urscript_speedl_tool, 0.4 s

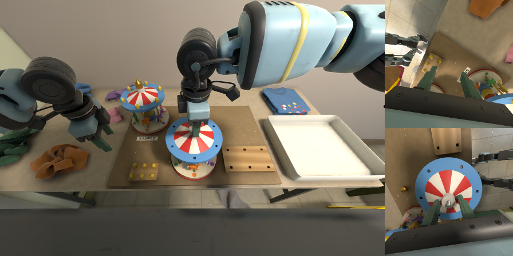R 7 308 250, -1 100 0, 11 0 -99, 43. L -273 348 230, 1 100 -1, -30 1 95, 58. Base. Head 0 51. Camera 533, 0 78 62, 100 0 0

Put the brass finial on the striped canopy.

speedl(in_tool([0.054, 0.011, -0.088, 0.00, 0.00, 0.02]), a=5) # right
rq_move(156) # right
speedl(in_tool([-0.215, 0.073, 0.008, -0.02, -0.13, -0.26]), a=5) # left
rq_move(128) # left
set_base([0.000, 0.000, 0.000])
set_head([0.00, 0.00])
